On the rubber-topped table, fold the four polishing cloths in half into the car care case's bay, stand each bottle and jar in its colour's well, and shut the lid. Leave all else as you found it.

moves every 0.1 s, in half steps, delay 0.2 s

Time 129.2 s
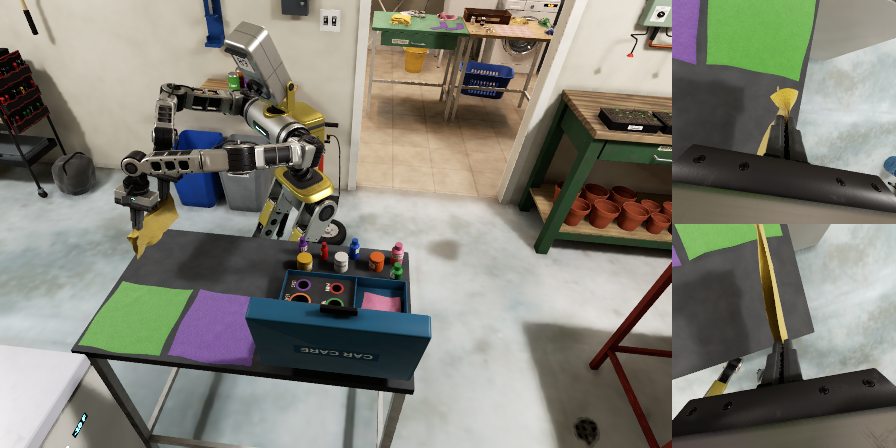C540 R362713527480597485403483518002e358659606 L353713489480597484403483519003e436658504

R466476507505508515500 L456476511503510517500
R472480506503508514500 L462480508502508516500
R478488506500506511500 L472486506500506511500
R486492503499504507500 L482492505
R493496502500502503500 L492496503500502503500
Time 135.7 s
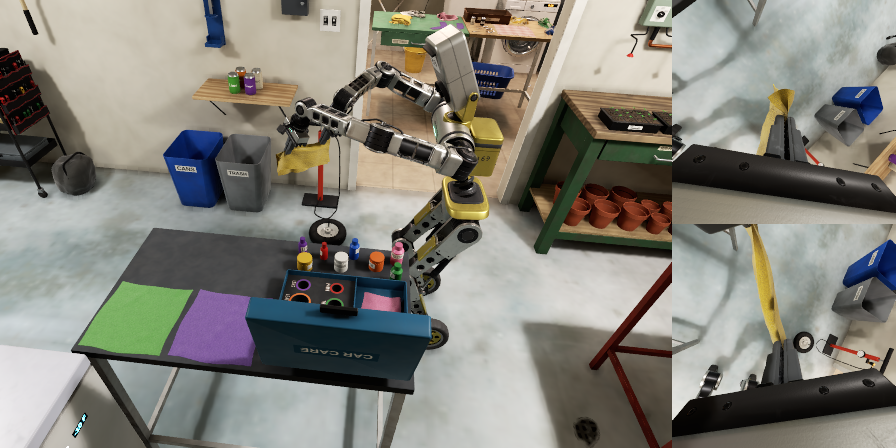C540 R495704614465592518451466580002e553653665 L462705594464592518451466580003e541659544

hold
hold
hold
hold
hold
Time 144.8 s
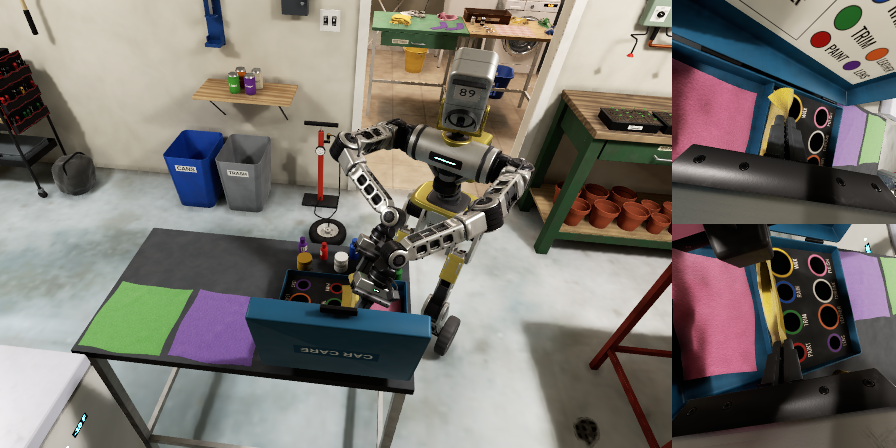C540 R525733459456581461411455508002e514667539 L522733420456581462411455508003e611676471

R537522496507504493500 L537522496508504491500
R535524498507502493500 L535524498507502493500
R537526496507502493500 L537526496507502493500
R537526496507504493500 L537528496508504491500
R537526496507504493500 L537526496507504493500
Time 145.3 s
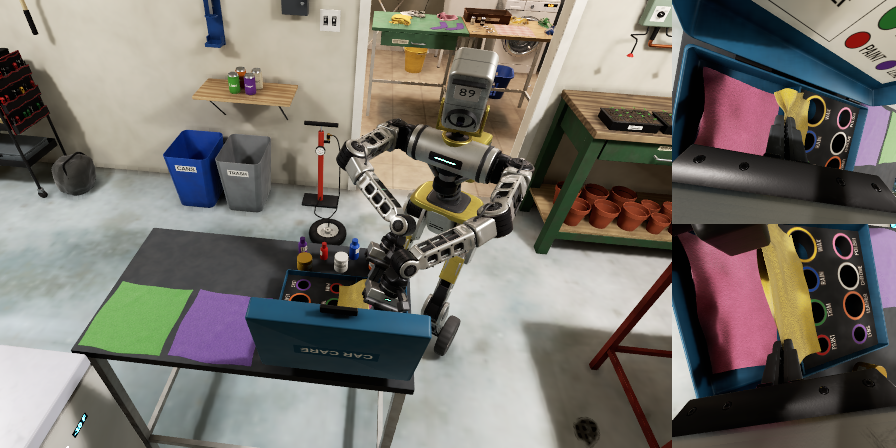C540 R535739458461587469408461509002e520671533 L531739419461586468408461509003e617677467

R534524496507502493500 L534524496507502493500
R532524498505502494500 L532524498507502493500
R530522498505502494500 L530522498505502494500
R527522498504502496500 L527520498504502496500
R524520498503500494500 L525520496504500496500
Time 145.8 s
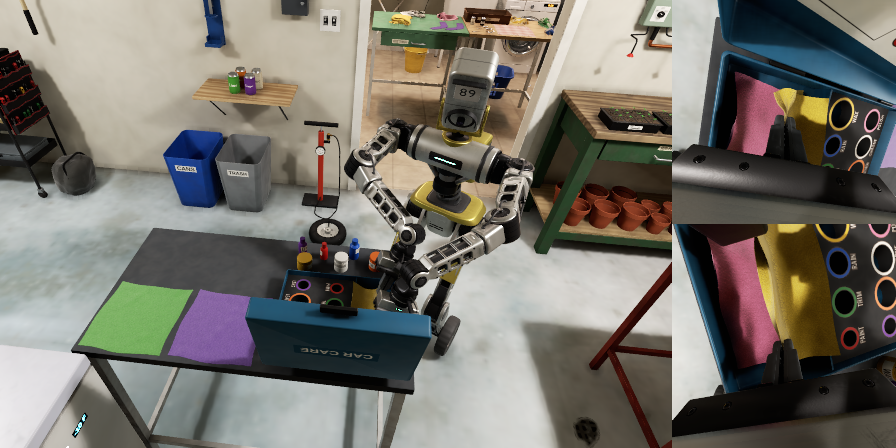C540 R544746457466591475406467509002e526676529 L541746418466591475406467509003e622679464

R524520498503500494500 L525520496503500494500
R524518498504502496500 L523518499503502494500
R521514498504502496500 L520516499504502496500
R514510500 L516512498503500497500
R508508500 L510506498
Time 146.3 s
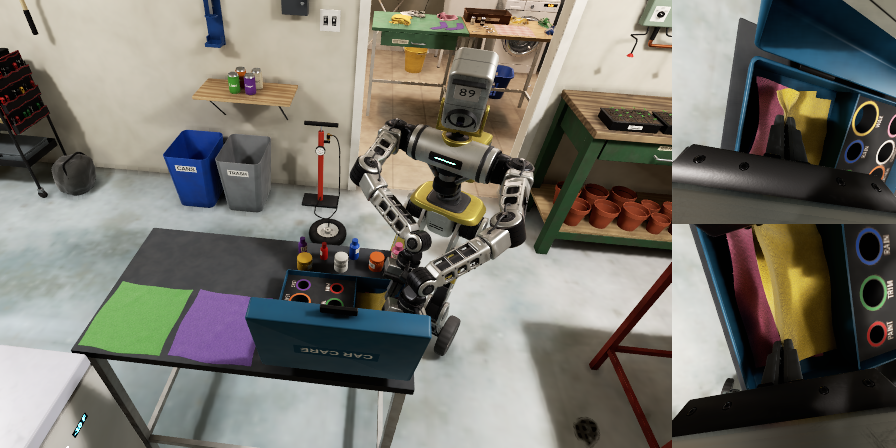C540 R551752456470593479405471509002e531680526 L547751418470593479405471509003e625681462

hold
hold
hold
R499500499500500500514 L500500500500500500513
hold
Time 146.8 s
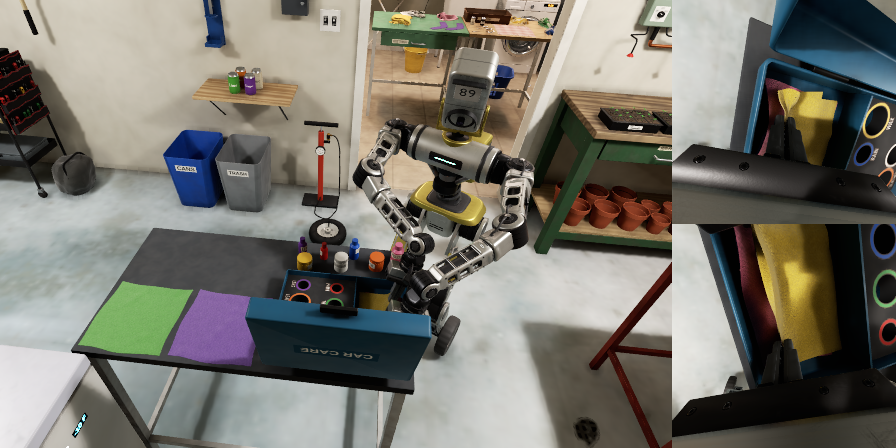C540 R554753456471594480404472509002e533681525 L550753417471594480404472509003e627682462

hold
hold
hold
hold
R500498500
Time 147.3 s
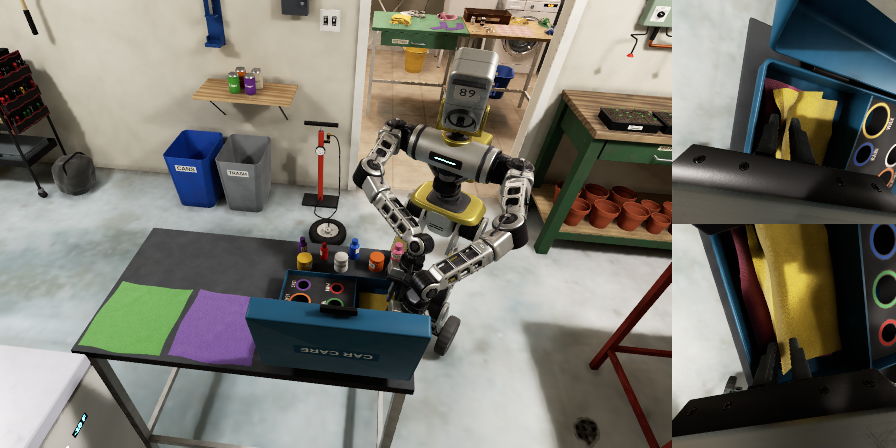C540 R553753456471594480404472509016e533681525 L550753417471594480404472509016e627682462

R503494503 L501494501500500500503
R506488503500500500504 L506488503500500500504
R510478504 L510478504
R513470507500500500503 L513470507
R514464508 L513462507
R513458510 L514460508500500500504
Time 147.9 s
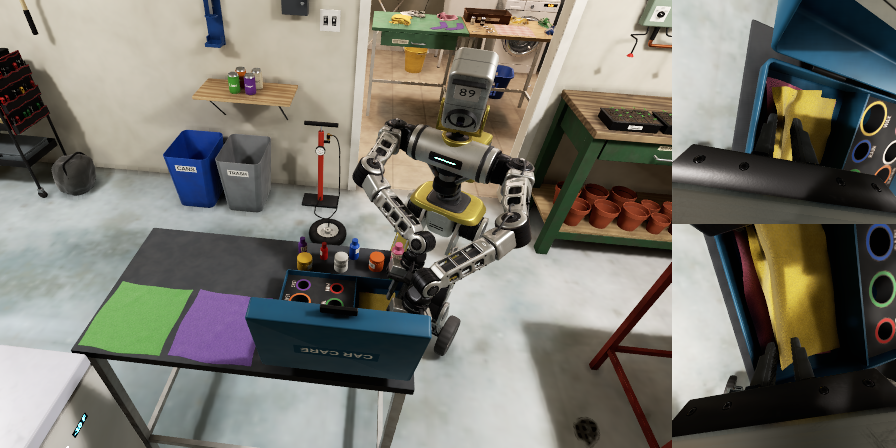C540 R554751456471593480404472509020e533680525 L551751418471594480404472509020e629680461

R512458508 L510460510
R506458508501500499507 L507458510501500499505
R499458510500500497500 L499456510500500497500e503466506
R493454510497500494505 L493454510498500496505
R488448513497500492500 L486450512497500492500
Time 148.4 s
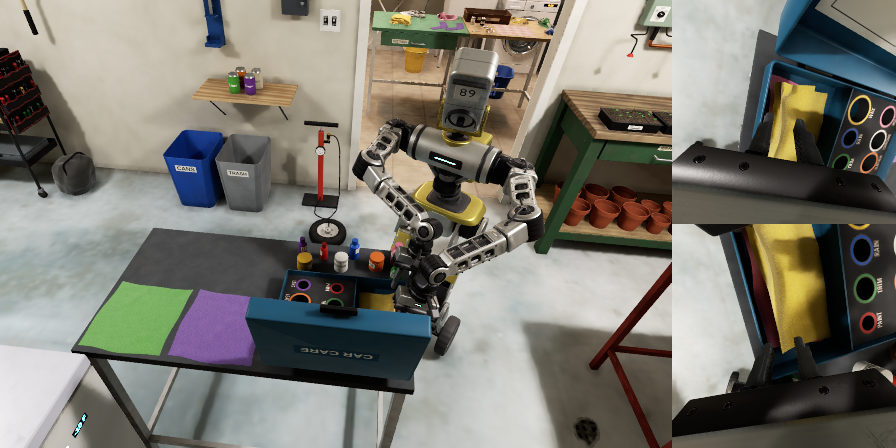C540 R558740459471594480404472509029e532673526 L554740420471594480404473509029e634672460

R482444513495500487505 L482444513495498487506
R476442513494498486500 L476440513494498483500
R475442515494498483505 L474440513494500483505
R472442515492500482500 L472442515494500483500
R474446513492500482506 L474446513492500485505
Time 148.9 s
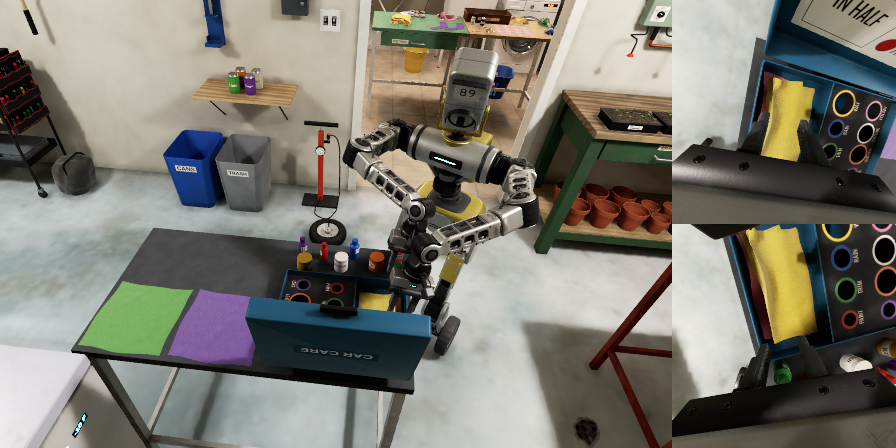C540 R554726462479595476402481509039e522666533 L550726423480595476402482509040e627664464

R475452512494500486500 L476452511492500485500
R479460511495500487505 L479460508494500486505
R485472508497500489500 L485472505494500489500
R490482505498500493500 L490484505497500492500
L496492502
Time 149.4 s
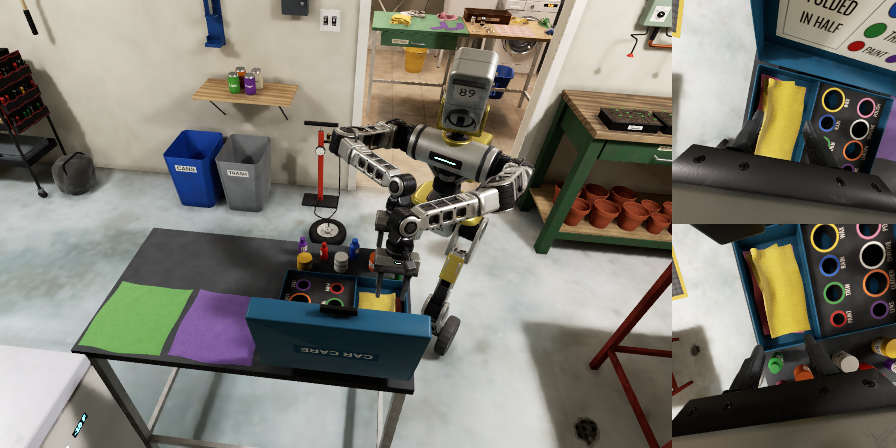C540 R547712465494595471401496510055e512663542 L544712427494595471401496510055e613660473

R500498500499500499500
hold
hold
hold
hold
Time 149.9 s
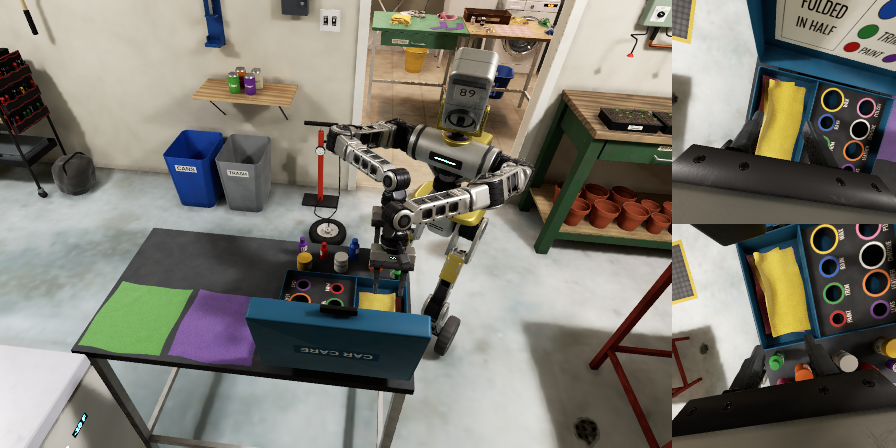C540 R546710466497595469400500510055e510663544 L542710427497595470400500510055e608661476

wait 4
B498500496
B495500488
B492500478
R499498501 L497498503 B490500468
B487501459
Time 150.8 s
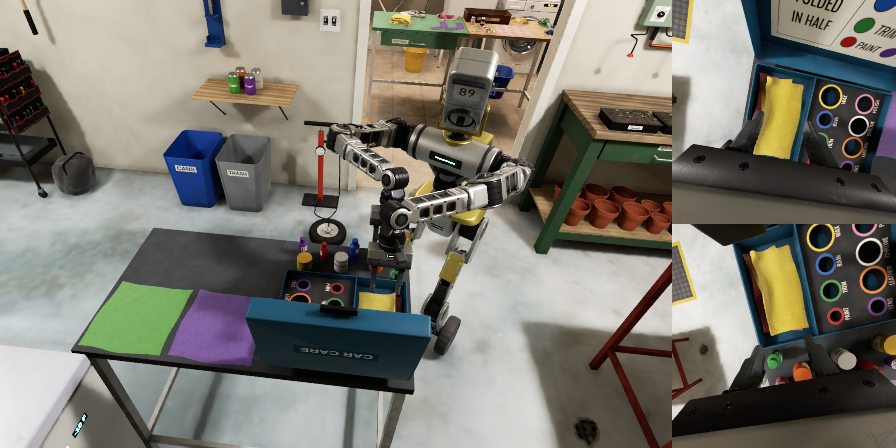C540 R544710469496595469401500512055e510663547 L540710430496595470401500512055e608660477

R496500502 B484501451
L500500503 B481501444
B479501437
L499500501 B477501431
R501500501 B475502427
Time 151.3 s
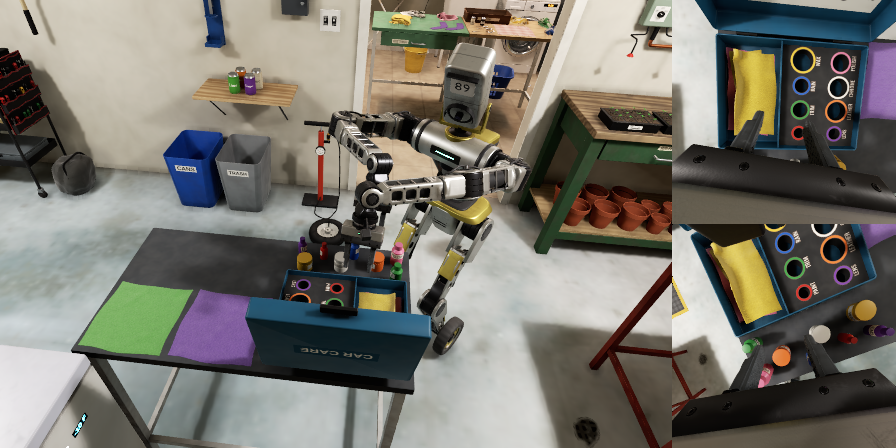C540 R532710489491595470404500529055e512663570 L521710452491595471404500529055e597661485

B474502423
B473502420
B473502418
L499500501 B473502418
B473502419
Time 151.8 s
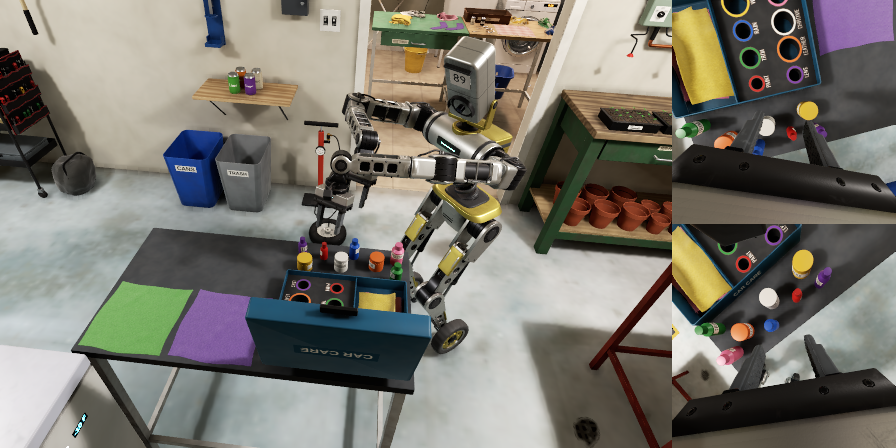C540 R521710526483595474417500555055e524663609 L500710494483595474417500555055e582661504

L500500500 B473502421
B474502424
B476502428
B478501434
B480501440
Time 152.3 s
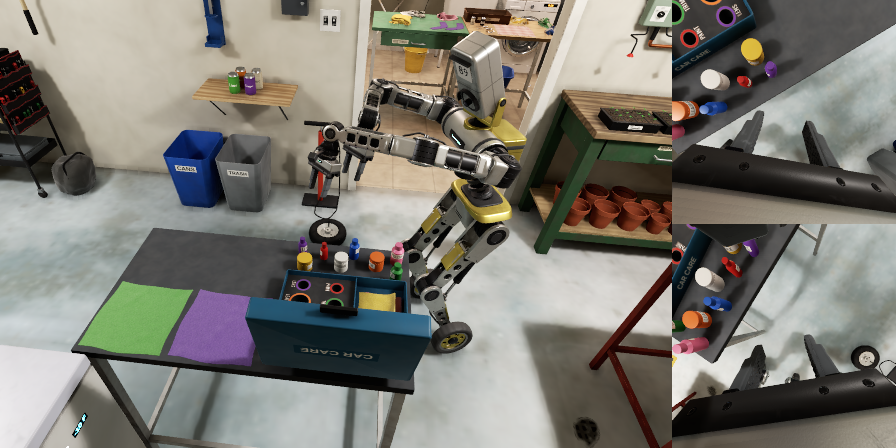C540 R521710566476595480436500577055e548663645 L491710542477595480436500577055e573661528

L500500497 B483501447
B485501454
B488500463
R499500499 B491500472
B494500481
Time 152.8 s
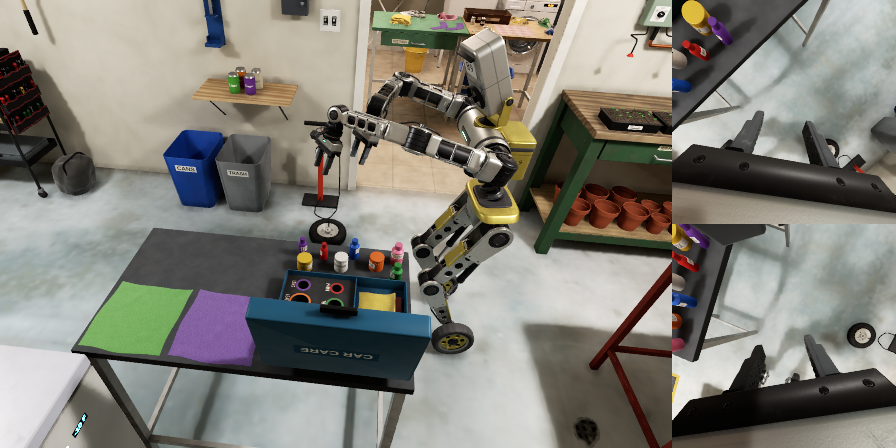C540 R528710593473595485453500588055e572663665 L494710575473595485453500588055e571661545

R498500496 L500502497 B497500491
L500500497 B502500498
B509500501
B518500500
B527500500
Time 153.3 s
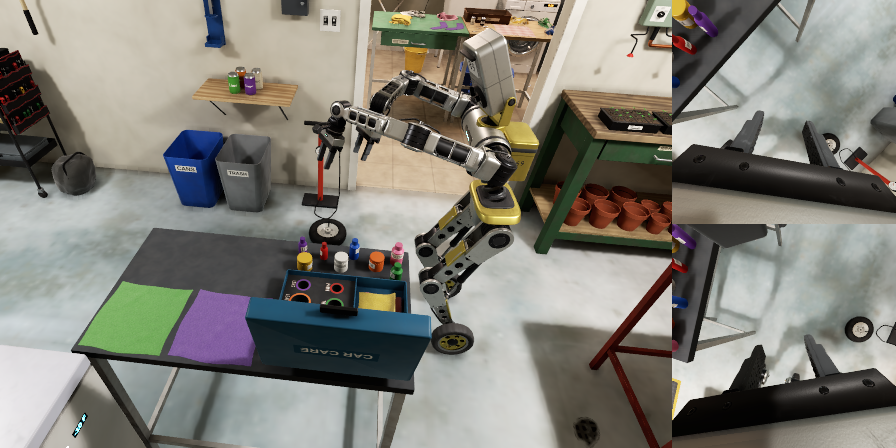C540 R530709598472595487458500591055e579663670 L495709582472595487458500591055e571661550

B536500499
L499502499 B543500499
B550500500
B555500500
B561500500
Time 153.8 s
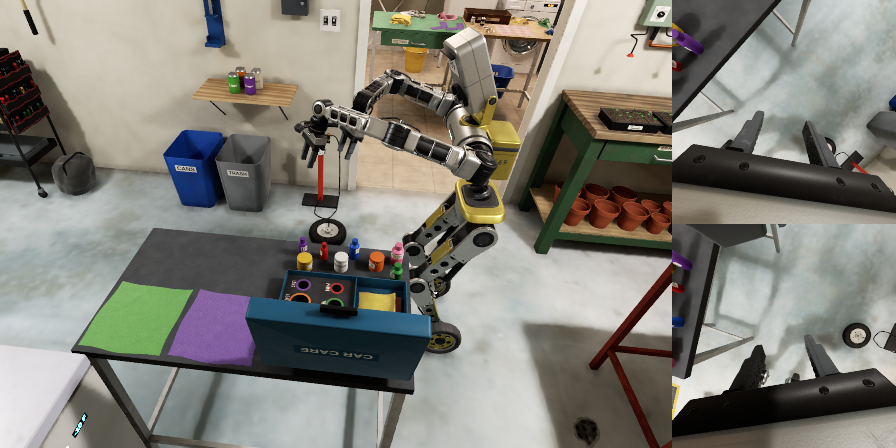C540 R512709600472595487458500591055e564663671 L477709583472595487458500591055e555660551

B565500499
B568500499
B570500499
B571500500
B571500500
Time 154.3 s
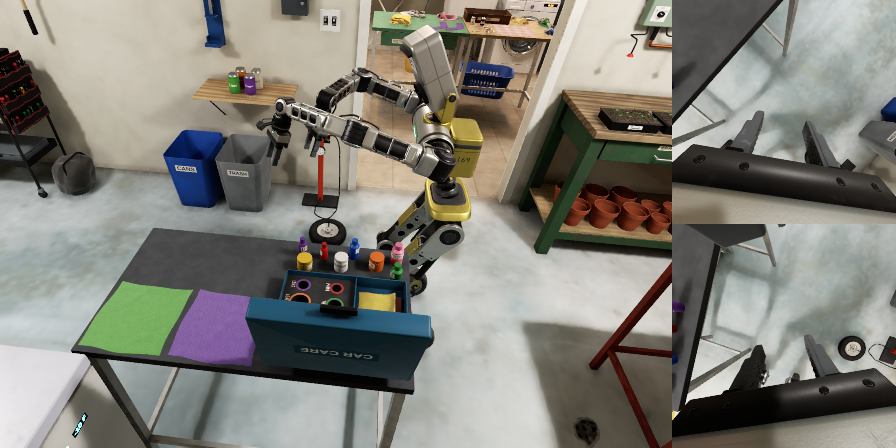C540 R478710602472595487458500591055e531663673 L442710586472595487458500591055e522660553

B569500500
B567500499
B564500499
L500500500 B560500499
B554500500
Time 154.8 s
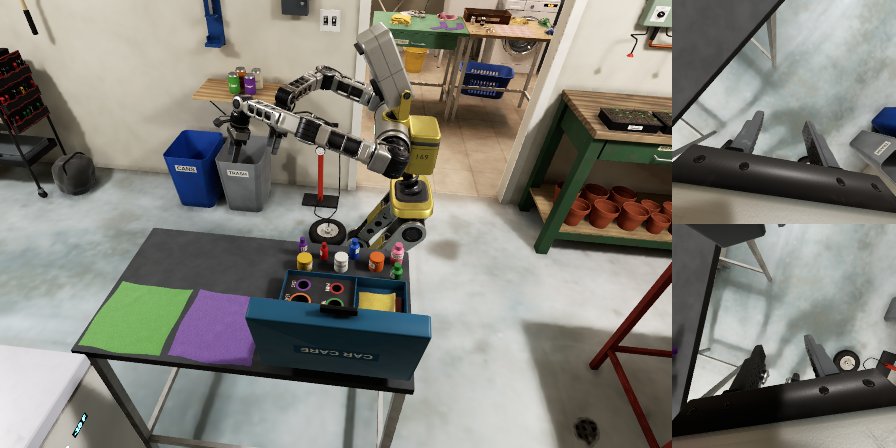C540 R440710605472595487458500591055e493663676 L405710588472595487458500591055e484660556

B548500500
B541500500
B533500500
B525500500
B517500500
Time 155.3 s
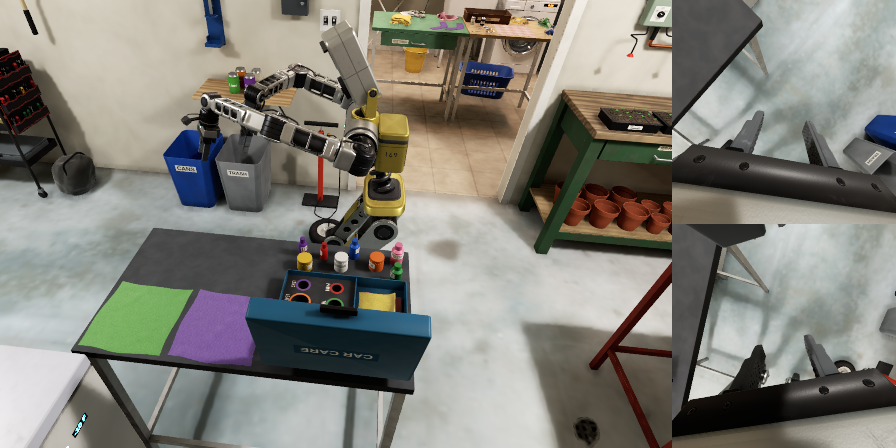C540 R414710607472595487458500591055e465663678 L378710590472595487458500591055e456661558

B508500500
B503500503
B504500510
B509500519
B515500529
